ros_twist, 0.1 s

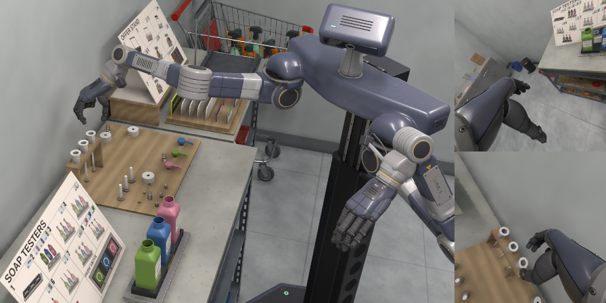R 539 -597 240, 0 1 -100, 93 -37 0, 46, tips 15 17 124, 24 78 125, 6 78 125, -10 40 66, -21 39 59. L 349 350 381, 0 0 -100, -100 0 0, 96, tips 15 12 123, 21 -106 124, 4 -106 125, -13 -107 122, -28 -104 102. Base. Camera 1238 943 1286, -52 -63 -57, -80 60 6

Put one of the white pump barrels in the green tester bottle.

right_twist: {linear: {x: 0.005, y: -0.074, z: -0.077}, angular: {x: -0.01, y: 0.02, z: -0.26}}
right_gripper: {position: 0.046}
right_thumb: {thumb_x: 0.000, thumb_y: 0.000, thumb_z: 0.000}
right_index: {index_x: 0.000, index_y: 0.000, index_z: 0.000}
right_middle: {middle_x: 0.000, middle_y: 0.000, middle_z: 0.000}
right_ring: {ring_x: 0.000, ring_y: 0.000, ring_z: 0.000}
right_little: {little_x: 0.000, little_y: 0.000, little_z: 0.000}
left_twist: {linear: {x: 0.000, y: 0.000, z: 0.000}, angular: {x: 0.00, y: 0.00, z: 0.00}}
left_gripper: {position: 0.096}
left_thumb: {thumb_x: 0.000, thumb_y: 0.000, thumb_z: 0.000}
left_index: {index_x: 0.000, index_y: 0.000, index_z: 0.000}
left_middle: {middle_x: 0.000, middle_y: 0.000, middle_z: 0.000}
left_ring: {ring_x: 0.000, ring_y: 0.000, ring_z: 0.000}
left_little: {little_x: 0.000, little_y: 0.000, little_z: 0.000}
cmd_vel: {linear: {x: 0.000, y: 0.000}, angular: {z: 0.00}}
